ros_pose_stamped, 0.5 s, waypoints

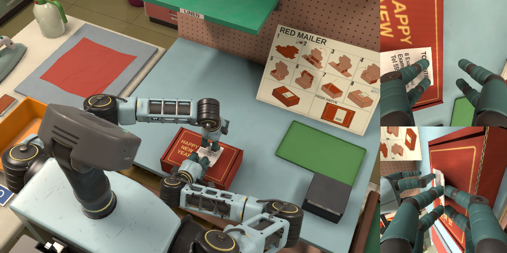R 444 -25 929, 85 1 -53, -53 0 -85, 0, tips 19 -5 131, 19 6 131, -19 6 130, -19 -5 131. L 561 -24 921, 31 0 -95, 95 1 31, 44, tips 19 30 131, 19 -30 131, -19 -30 131, -19 30 131. Base. Camera -164 -336 2011, 53 30 -79, 46 -89 -3
right_pose: {position: {x: 0.4438, y: -0.0250, z: 0.9293}, orientation: {x: -0.620, y: 0.617, z: -0.338, w: 0.346}}
right_gripper: {position: 0.0000}
right_thumb: {thumb_x: 0.0186, thumb_y: -0.0049, thumb_z: 0.1309}
right_index: {index_x: 0.0186, index_y: 0.0064, index_z: 0.1308}
right_middle: {middle_x: -0.0186, middle_y: 0.0065, middle_z: 0.1302}
right_ring: {ring_x: -0.0186, ring_y: -0.0050, ring_z: 0.1307}
left_pose: {position: {x: 0.5614, y: -0.0244, z: 0.9208}, orientation: {x: 0.693, y: 0.703, z: 0.112, w: 0.111}}
left_gripper: {position: 0.0439}
left_thumb: {thumb_x: 0.0188, thumb_y: 0.0302, thumb_z: 0.1309}
left_index: {index_x: 0.0186, index_y: -0.0299, index_z: 0.1309}
left_middle: {middle_x: -0.0186, middle_y: -0.0300, middle_z: 0.1312}
left_ring: {ring_x: -0.0186, ring_y: 0.0295, ring_z: 0.1313}
base: {forward: 0.0000, left: 0.0000, turn_left: 0.000}

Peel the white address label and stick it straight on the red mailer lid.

right_pose: {position: {x: 0.4439, y: -0.0250, z: 0.9295}, orientation: {x: -0.620, y: 0.617, z: -0.337, w: 0.347}}
right_thumb: {thumb_x: 0.0186, thumb_y: 0.0062, thumb_z: 0.1255}
right_index: {index_x: 0.0186, index_y: -0.0100, index_z: 0.1224}
right_middle: {middle_x: -0.0186, middle_y: -0.0076, middle_z: 0.1231}
right_ring: {ring_x: -0.0186, ring_y: 0.0108, ring_z: 0.1226}
left_pose: {position: {x: 0.5609, y: -0.0247, z: 0.9136}, orientation: {x: 0.693, y: 0.703, z: 0.112, w: 0.111}}
left_gripper: {position: 0.0441}
left_thumb: {thumb_x: 0.0189, thumb_y: 0.0302, thumb_z: 0.1312}
left_index: {index_x: 0.0186, index_y: -0.0312, index_z: 0.1312}
left_middle: {middle_x: -0.0186, middle_y: -0.0311, middle_z: 0.1313}
left_ring: {ring_x: -0.0186, ring_y: 0.0299, ring_z: 0.1314}
base: {forward: 0.0003, left: -0.0003, turn_left: 0.000}
